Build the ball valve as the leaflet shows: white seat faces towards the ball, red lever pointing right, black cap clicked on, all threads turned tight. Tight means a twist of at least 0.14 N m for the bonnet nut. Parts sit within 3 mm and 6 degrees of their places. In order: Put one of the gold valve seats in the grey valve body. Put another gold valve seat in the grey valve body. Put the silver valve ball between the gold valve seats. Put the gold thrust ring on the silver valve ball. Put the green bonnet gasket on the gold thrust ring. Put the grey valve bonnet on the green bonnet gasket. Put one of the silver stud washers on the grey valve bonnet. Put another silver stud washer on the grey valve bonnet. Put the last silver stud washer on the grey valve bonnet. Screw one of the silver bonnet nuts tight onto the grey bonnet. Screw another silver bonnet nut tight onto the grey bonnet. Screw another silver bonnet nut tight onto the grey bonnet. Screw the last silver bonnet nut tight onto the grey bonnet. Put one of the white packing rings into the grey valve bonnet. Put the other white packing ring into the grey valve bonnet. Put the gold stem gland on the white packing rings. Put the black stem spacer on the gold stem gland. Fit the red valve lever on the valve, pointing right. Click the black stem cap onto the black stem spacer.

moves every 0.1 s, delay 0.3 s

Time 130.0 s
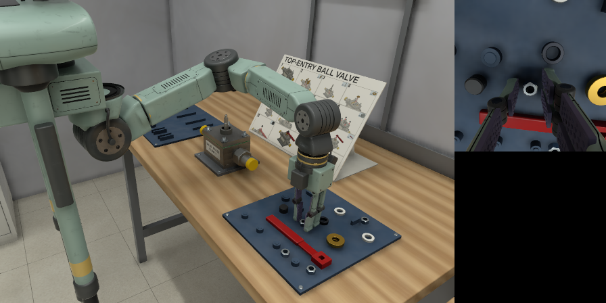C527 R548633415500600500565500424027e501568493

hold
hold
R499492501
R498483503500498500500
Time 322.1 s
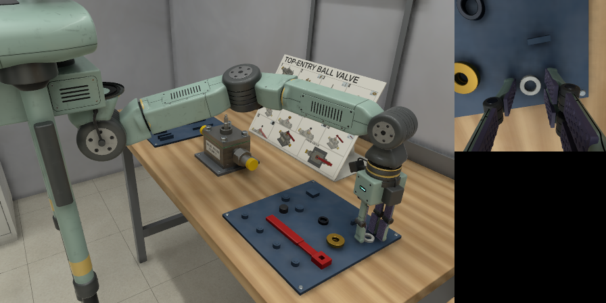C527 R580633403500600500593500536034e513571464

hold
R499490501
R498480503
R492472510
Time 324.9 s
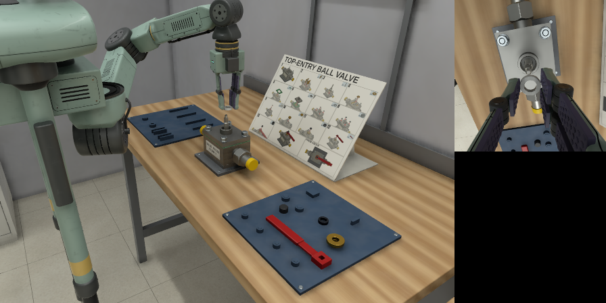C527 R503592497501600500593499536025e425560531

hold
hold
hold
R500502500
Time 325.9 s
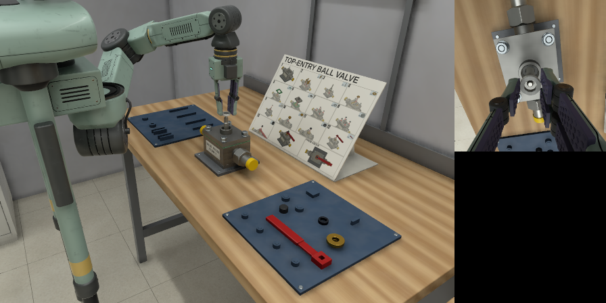C527 R502597498500600500593500536025e422560531

R500516500
R500513500
R500509499
hold
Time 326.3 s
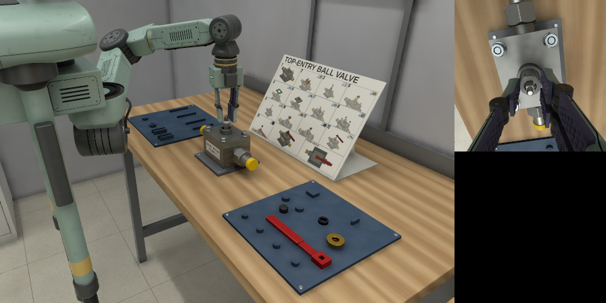C527 R502603498500600500593500536025e420561531

R500501500
hold
hold
R500500500500500500506
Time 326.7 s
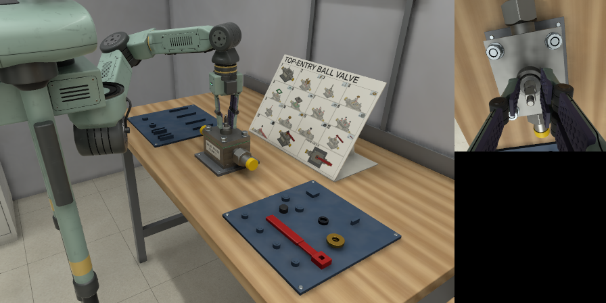C527 R502608497500600500593500536025e420563532

hold
hold
hold
hold
hold
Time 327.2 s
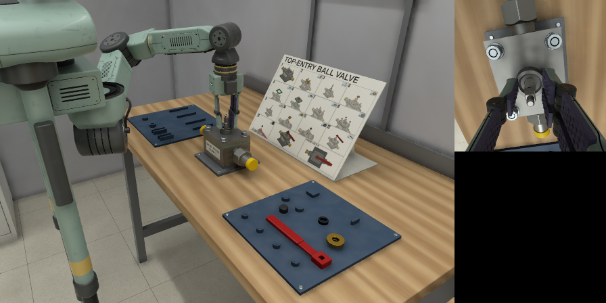C527 R502608497500600500593500536031e420563532

R500493500
R501487498500500500515
R506485490500501500500
R512488480500502500500
R520492466500502500500
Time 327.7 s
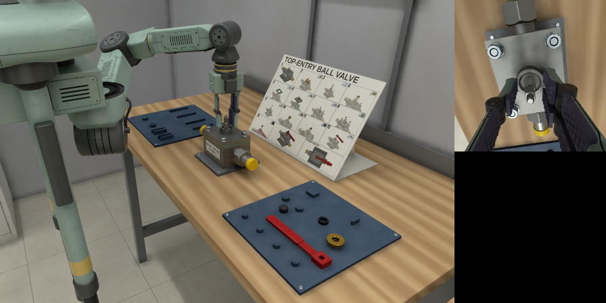C527 R502606497500600500593500536031e420562532

R527497453500503500500e546486492
R532501446500503500500e554486488
R532504445500503500500e557490485
R531506446500503500500e561503485
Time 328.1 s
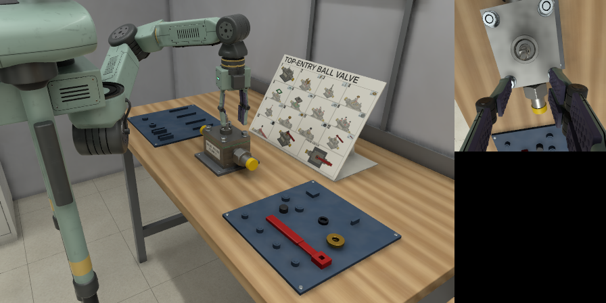C527 R509601486500600500594500534046e428557530

R532507445499503499500e562505480
R533508444499503499500e557500474
R532507445500503499500e553496468
R532508446500503499500
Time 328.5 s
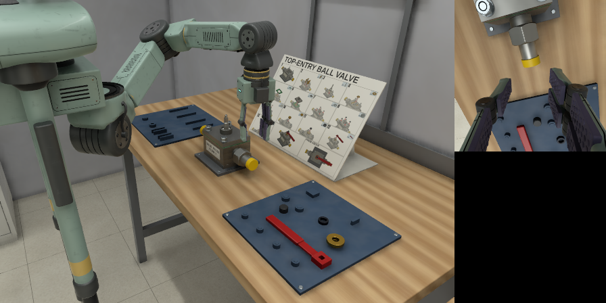C527 R523603463499600501596500529046e454553524

R533509446499503499500e551509464
R531510447499503499500e550519464
R532512446499503499500e546516458
R532513447500503499500e538509454
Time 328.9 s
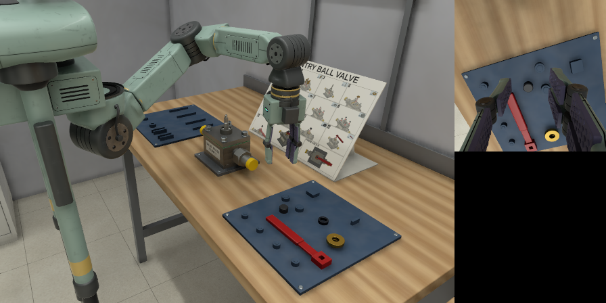C527 R537606439500600501597500525046e478553510

R531514448500503499500e534509452
R529518452499503499500e529512455
R526522458499503499500e523515461
R518523471
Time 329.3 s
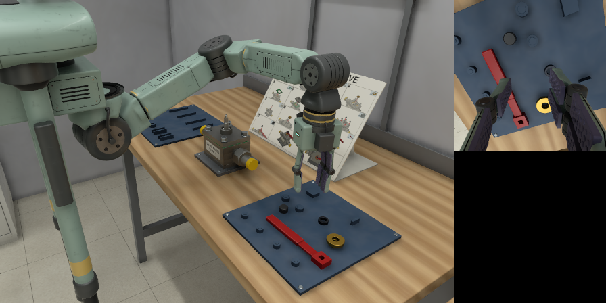C527 R551612415499600501598501520046e498559491

R510522485500501499500
R505519496
R502516500
R500509501
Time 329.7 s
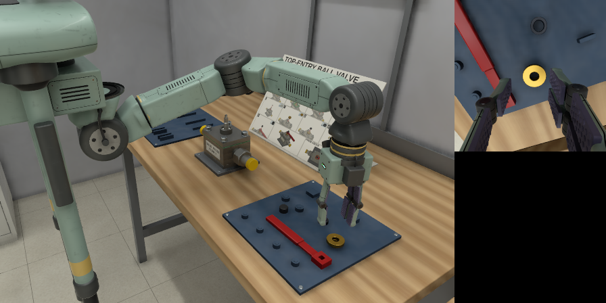C527 R560621399499600501599501517046e509564474

R500503500
hold
hold
R501504501500503500500
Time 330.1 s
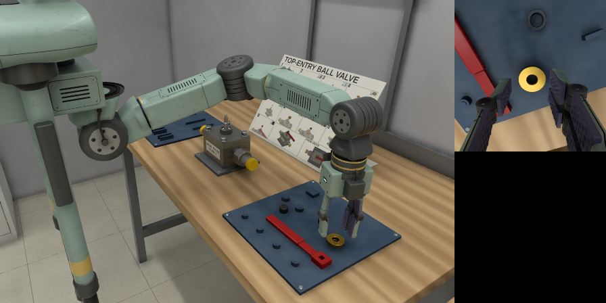C527 R560626398500600501599500516046e510567473

R502509501500506500500
R502511501
R501510500
R500508500
R499505500
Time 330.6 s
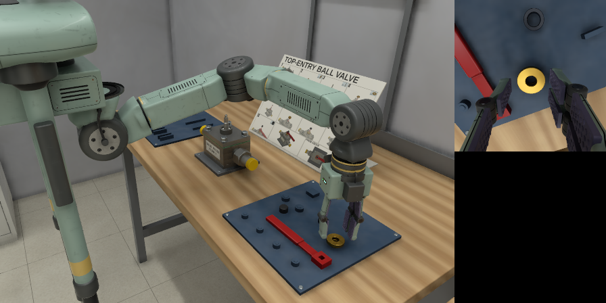C527 R561628399500600500599500512046e510568473

R500502500
hold
R500500500499500500488
hold
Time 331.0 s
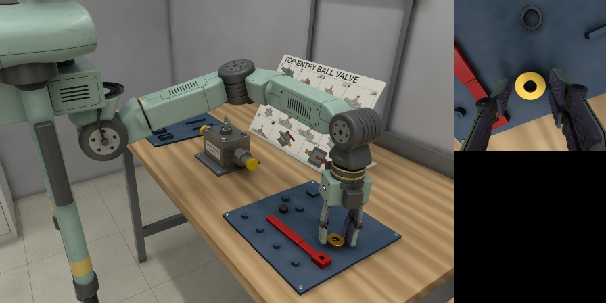C527 R561632399500600501599500511046e511570473

hold
hold
hold
hold
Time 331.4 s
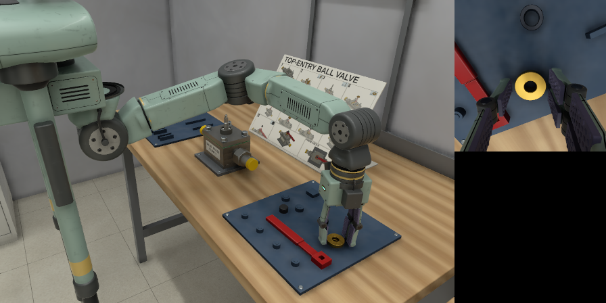C527 R561632399500600500599500511042e511570474

R500500500500500500497
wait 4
R500490501
R498478504
R493469512
R487466522
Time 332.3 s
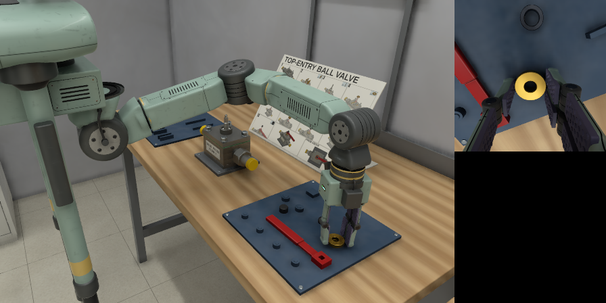C527 R561632399500600500599500511036e511570474

R479467535
R473471545
R470474551e469488546
R470478552e466492545
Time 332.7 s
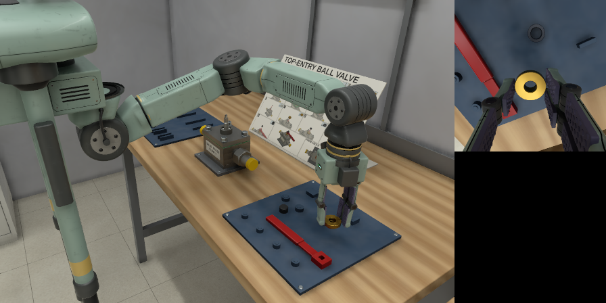C527 R558620404500600500599500511036e507564479

R470481552e463494543
R469481553501500501500e460496541
R468482554
R469483553
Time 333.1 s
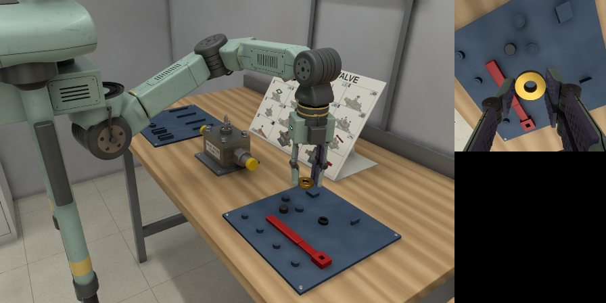C527 R546608425501600499599499511036e493558498

R468483554
R468484553e453506530
R469485553e454509526
R469485554e452510523
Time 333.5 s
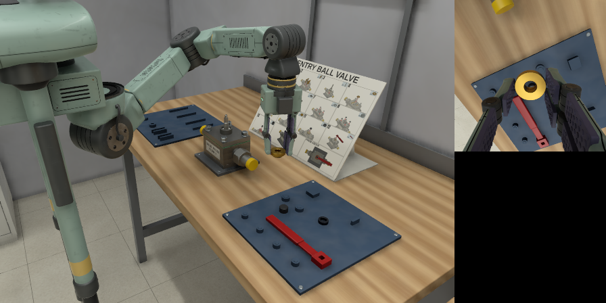C527 R532601447501600500599499511036e474557515

R468485555e444499517
R469487554e443495511
R470491552e448502509
R472496547e450500504
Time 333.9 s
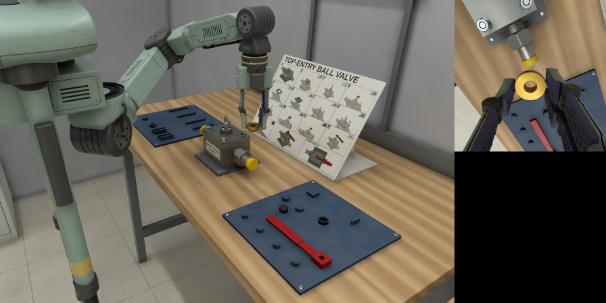C527 R518594471501600500599499511036e453560527

R481503533e463498500
R489508519
R496511509
R499510503
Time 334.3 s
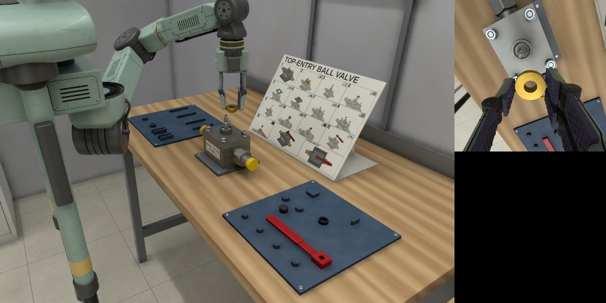C527 R505590493500600499599500511036e429559531

R500505500
R500502500
hold
hold
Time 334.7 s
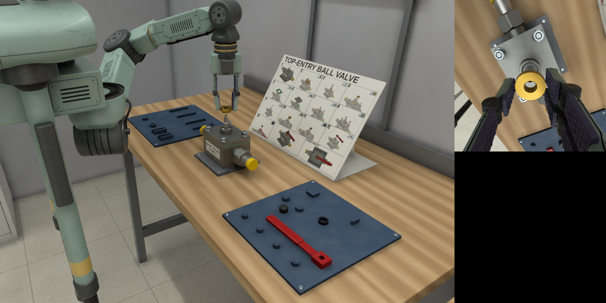C527 R502594498500600500599500511036e423561531

R500501500
R500503500
R500506500
R500508499
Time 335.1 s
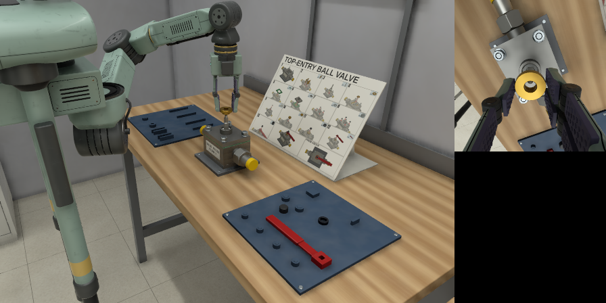C527 R502594498500600500599500511036e423561531

R500510499
R500512500
R500513500
R500513500
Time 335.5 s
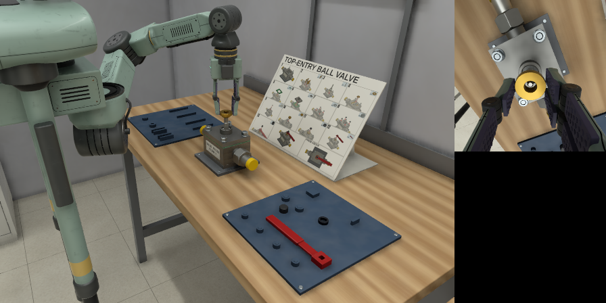C527 R502597498500600500599500511036e423562532

R500513499
R500512499
R500509500
R500506500
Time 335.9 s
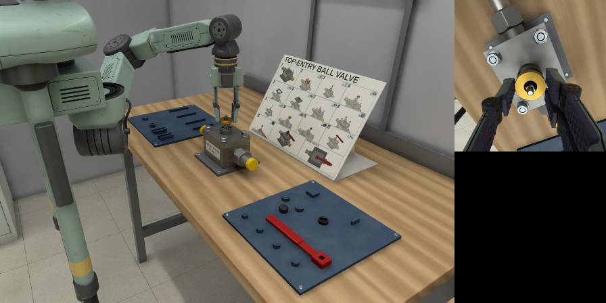C527 R502603498500600500599500511036e422565533

R500503500
hold
hold
R500500500500500500507
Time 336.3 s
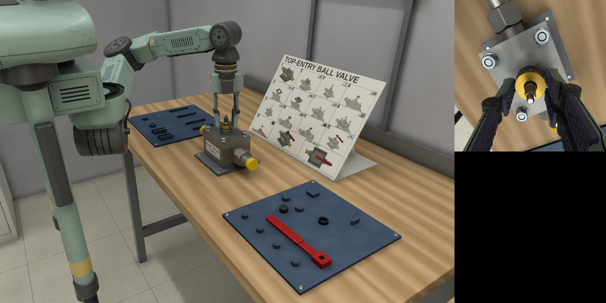C527 R502607497500600500599500511036e422567533

hold
hold
hold
hold
hold
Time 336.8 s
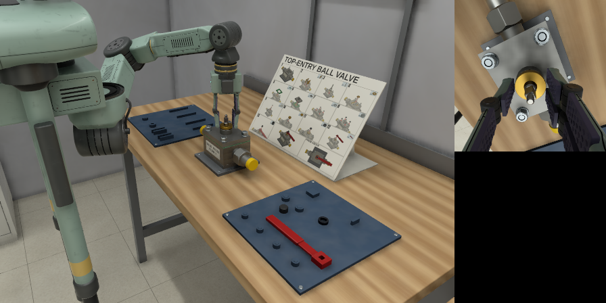C527 R502607498500600500599500511042e422567533

R500493500
R501487498
R506486491
R512489482
R522493468e535487495
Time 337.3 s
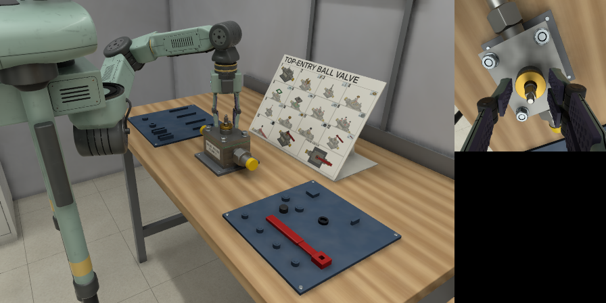C527 R502606498500600500599500511044e422566533

R530498458500499500488e546486492
R535503452e551485488
R535506450500499500500e553487484
R535508449
